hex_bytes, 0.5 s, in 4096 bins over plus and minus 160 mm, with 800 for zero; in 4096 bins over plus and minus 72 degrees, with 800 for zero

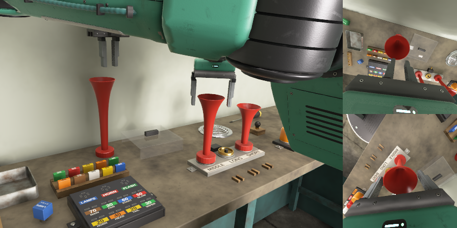R 124 204 776, 0 100 1, -100 0 4, 93. L -178 108 820, 0 100 1, 76 0 65, 25. Base. Camera 412, 1 30 95, 100 -4 0

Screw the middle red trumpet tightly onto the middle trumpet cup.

7F88027FF800802163282800800800800800800C6A800800800
